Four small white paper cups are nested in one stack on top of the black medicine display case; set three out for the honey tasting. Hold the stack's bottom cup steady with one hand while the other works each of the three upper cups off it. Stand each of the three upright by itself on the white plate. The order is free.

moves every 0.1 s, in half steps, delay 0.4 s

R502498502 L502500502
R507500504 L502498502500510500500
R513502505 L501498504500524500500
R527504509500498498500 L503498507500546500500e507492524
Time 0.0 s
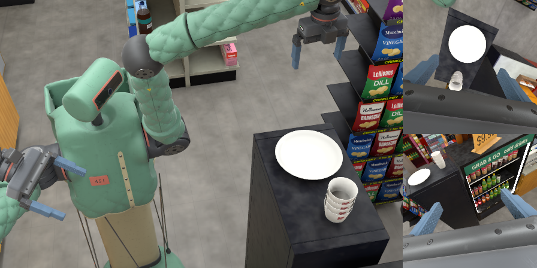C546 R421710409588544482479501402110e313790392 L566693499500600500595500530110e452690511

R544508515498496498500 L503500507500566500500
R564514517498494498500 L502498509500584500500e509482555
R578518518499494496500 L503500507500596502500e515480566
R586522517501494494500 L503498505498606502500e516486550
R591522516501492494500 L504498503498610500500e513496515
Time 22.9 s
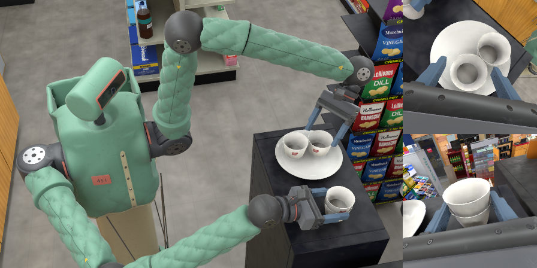C546 R583764438596517522522500402071e421817412 L577754491457578454429503571085e475685530

L503492413500466500500
R497498504 L503490415500466500500
L502488417500464500500
L500488418500464500500e483528431
L500490416500464500500
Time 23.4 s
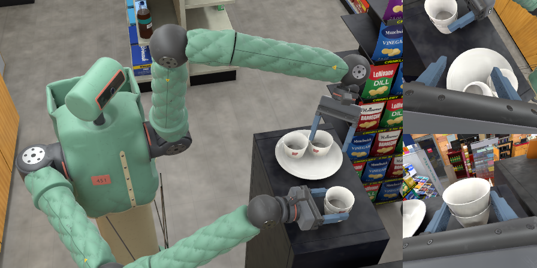C546 R583764437596517522522500402071e421817412 L578749472473578444411501545085e467688515

L502490419500466500500
L502492419500466500500
L500500427500468500500
L501518445500476500500e497530446
L498534467500486500500e507516473
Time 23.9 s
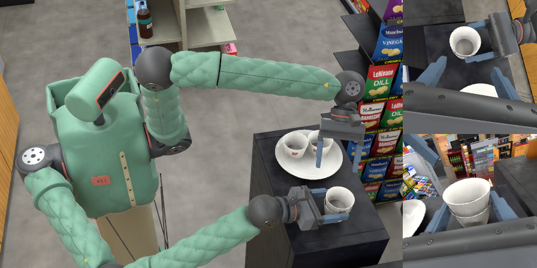C546 R583764437596517522522499402071e421817412 L580747449492579439401501514085e458695498

L498542487e516510483
L498536502e518510481
L497528504e516512479
L496516501e516512481
Le515510485
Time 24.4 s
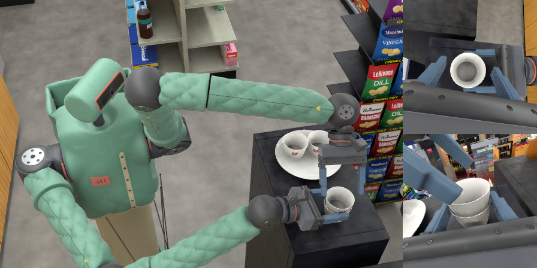C546 R583764437596517522522500402071e421816412 L581753435503579439400500496085e453699490

L494498501
L495496503
hold
L497496504500498500480
hold
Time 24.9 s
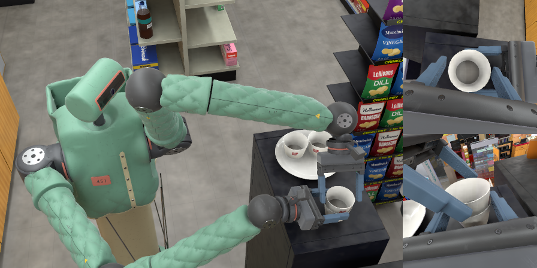C546 R583764438596517522522500402071e421816412 L581758435503579439400500496085e454700489

L496496501500500498500
hold
hold
R496498501500500500497
hold
hold
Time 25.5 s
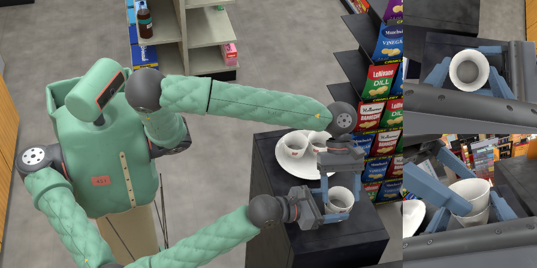C546 R583764438596517522522500402070e421816412 L581758435503579439400501495068e453700489

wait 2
R495498503500500502497 L495488503
L495480503
L495474503
R495498503500500500497 L495470503
L495464503
R495498503500500500497 L495458507
